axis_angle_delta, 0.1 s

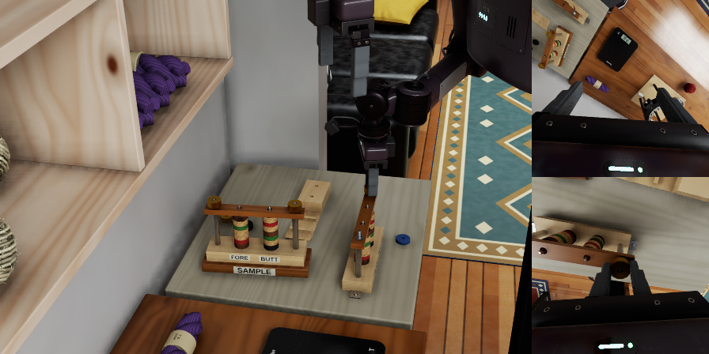R 277 -188 142, 0 0 -100, -29 -96 0, 27. L 504 175 586, 0 0 -100, 0 100 0, 110. Base. Camera 902 1121 1014, -25 -83 -50, -95 31 -4

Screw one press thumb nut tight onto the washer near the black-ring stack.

right position: 0.0 0.0 -0.1; rotation: -0.06 -0.19 0.98 0.2; gripper: 4.2
left position: 0.0 0.0 0.0
base: 0.0 0.0 0.0
